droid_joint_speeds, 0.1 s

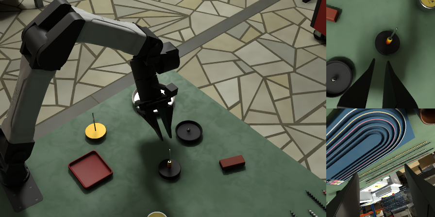R joints -8 -28 129 44 83 11, 316 -307 130, 59 3 -81, 22 95 20, 75. L joints -1 28 97 63 52 76, 409 170 67, -9 -61 -78, -98 17 -2, 19. Camera 27 -423 898, 37 58 -72, 85 -53 0

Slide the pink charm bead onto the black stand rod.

[0.00, 0.00, 0.00, 0.00, 0.00, 0.00, 0.00, -0.09, -0.17, -0.37, 0.29, 0.94, 0.48, 0.74]
